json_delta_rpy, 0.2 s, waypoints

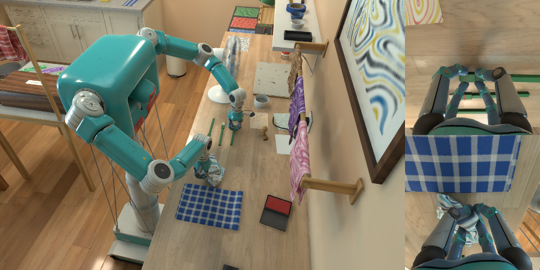R 391 -95 964, 0 0 -100, -71 70 0, 1, tips 0 -9 126, 10 0 125, 0 5 127, -8 0 128. L 487 295 936, 1 0 -100, 72 -70 1, 20, tips 0 15 122, 19 0 122, 0 -19 122, -15 0 122. Base. Camera 582 -909 2011, -16 71 -69, 98 22 -1

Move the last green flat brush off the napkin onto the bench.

{"right": {"position": {"x": 0.1, "y": -0.3, "z": -0.1}, "grip": 0.00, "thumb": {"thumb_x": 0.0, "thumb_y": 17.9, "thumb_z": -10.0}, "index": {"index_x": -21.9, "index_y": 0.0, "index_z": -14.3}, "middle": {"middle_x": 0.0, "middle_y": -23.2, "middle_z": -14.4}, "ring": {"ring_x": 25.2, "ring_y": 0.0, "ring_z": -14.9}}, "left": {"position": {"x": -1.5, "y": 1.5, "z": -9.5}, "rotation": {"roll": 0.0, "pitch": 0.1, "yaw": 0.1}, "grip": 0.04, "thumb": {"thumb_x": 0.0, "thumb_y": -7.7, "thumb_z": -3.9}, "index": {"index_x": -11.8, "index_y": 0.0, "index_z": -5.0}, "middle": {"middle_x": 2.0, "middle_y": 11.0, "middle_z": -5.0}, "ring": {"ring_x": 10.0, "ring_y": 1.0, "ring_z": -5.0}}, "base": {"forward": 0.2, "left": 0.0, "turn_left": 0.0}}
